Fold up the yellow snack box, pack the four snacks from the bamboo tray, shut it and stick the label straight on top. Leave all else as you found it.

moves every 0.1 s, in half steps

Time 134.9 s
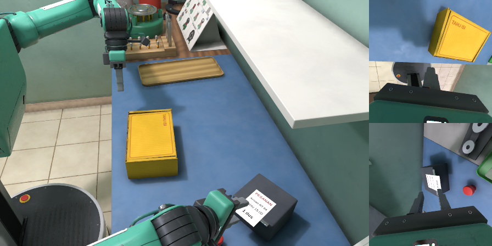C541 R530646346564553556460585465036e411611274 L447642456502594466518466408000e413608560

hold
hold
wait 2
R498496506
hold
R498496504
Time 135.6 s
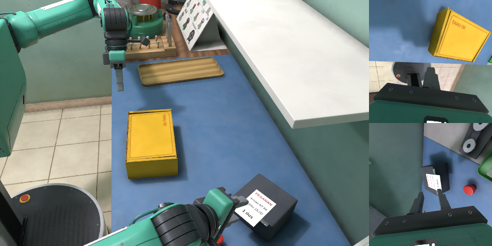C541 R530646346564553556460585465036e412611274 L447642456502594466518466408000e413608560

hold
hold
R506524506500498498500e514500507
R517550511e527502514
R523552516498498500500
R523534520
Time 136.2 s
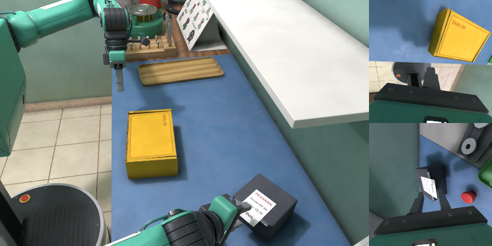C541 R534655349563553557461585464036e416611276 L447643456502594466518466408000e413607560

R519518519
R513512517
R505506510
hold
R498496502
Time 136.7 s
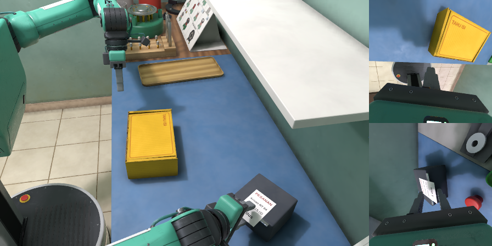C541 R536657351563553556461585464036e420612279 L447642456502594466518466408000e413607560

R498496500500500500495
hold
R498496502500500500495
R498496502
R498496502500500500495
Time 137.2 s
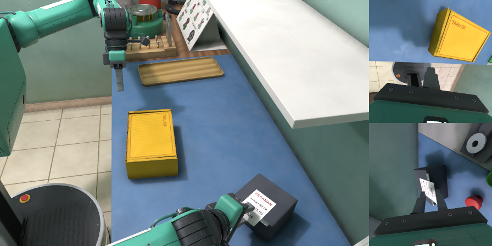C541 R536657351563553557461585464021e420612279 L447642456502594466518466408000e413607560

hold
R498498502500500498495
hold
R498498502500500500495
R498496502
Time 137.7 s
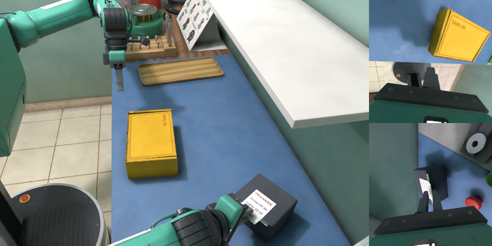C541 R536657351563553557461585465011e420612279 L447642456502594466518466408000e413607560

R498496502500500500497
hold
R496496502500500500497
hold
hold
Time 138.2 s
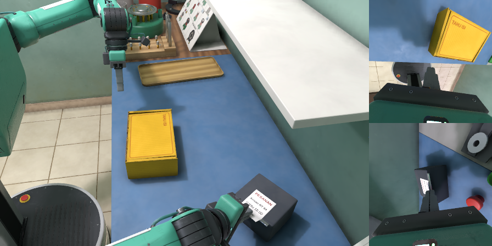C541 R537657351563553557461585465000e420612279 L447642456502594466518466408000e413607560

R494490500
R494478500
R494464500
R494456502
R494442502
